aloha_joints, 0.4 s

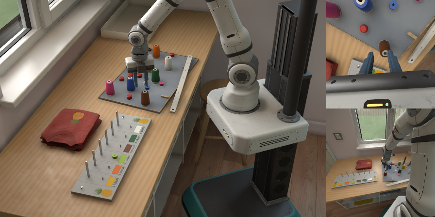R joints 31 17 124 0 39 65, 417 -211 112, 0 0 -100, -100 10 0, 31. Torso joints 457. Base. Camera 820 1350 1176, -24 -76 -60, -95 32 -2
[0.536, 0.293, 2.168, 0.003, 0.680, 1.132, 0.28, 0.457, 0.000, 0.000, 0.000]

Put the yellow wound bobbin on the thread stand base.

[0.789, 0.306, 2.127, -0.006, 0.701, 1.198, 0.28, 0.457, 0.000, 0.000, 0.000]
